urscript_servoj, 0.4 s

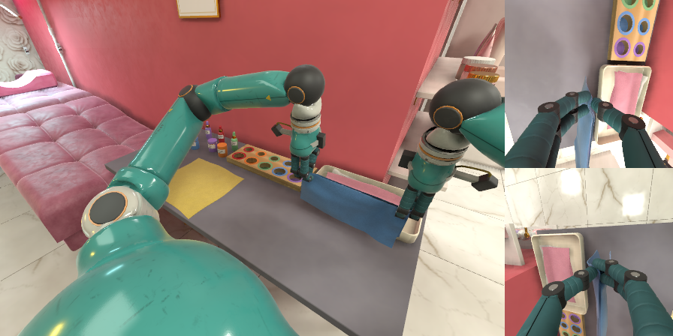R joints 137 79 -63 115 103 -102 -111, 495 -192 168, 28 0 -96, -96 0 -28, 0, tips 0 4 143, 12 13 148, -12 23 145. L joints 143 53 -66 107 -79 102 87, 478 34 166, 27 -1 -96, 96 -1 27, 0, tips 0 11 147, 12 -5 147, -12 -6 148. Torso joints 252. Base. Camera 15 -157 503, 65 52 -55, 61 -79 -2
servoj([2.3938, 1.3819, -1.1040, 2.0051, 1.8013, -1.7823, -1.9367]) # right
rq_move(255) # right
set_thumb([0.000, 0.004, 0.143]) # right
set_index([0.012, 0.013, 0.148]) # right
set_middle([-0.012, 0.023, 0.145]) # right
servoj([2.5031, 0.9215, -1.1550, 1.8622, -1.3718, 1.7877, 1.5210]) # left
rq_move(255) # left
set_thumb([0.000, 0.011, 0.147]) # left
set_index([0.012, -0.005, 0.147]) # left
set_middle([-0.012, -0.006, 0.148]) # left
set_torso([0.252])
set_base([0.000, 0.000, 0.0000])

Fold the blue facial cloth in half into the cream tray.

servoj([2.3952, 1.3598, -1.1082, 1.9836, 1.7883, -1.7825, -1.9397]) # right
set_thumb([0.000, 0.012, 0.139]) # right
set_index([0.012, -0.002, 0.142]) # right
set_middle([-0.012, 0.023, 0.144]) # right
servoj([2.5150, 0.9361, -1.1814, 1.8469, -1.3727, 1.7705, 1.4907]) # left
set_thumb([0.000, -0.007, 0.139]) # left
set_index([0.012, 0.006, 0.142]) # left
set_middle([-0.012, 0.007, 0.142]) # left
